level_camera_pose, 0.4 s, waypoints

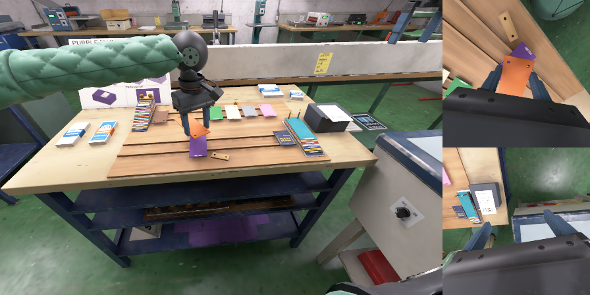R 565 92 609, 0 100 0, 97 0 24, 110. L -76 304 449, 0 100 -1, -80 -1 -60, 57. Camera 400, 0 65 76, 100 0 0
R641523402500600500597500524110 L481576362500600499420499440057

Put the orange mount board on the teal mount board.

L503576370499600500470500405054
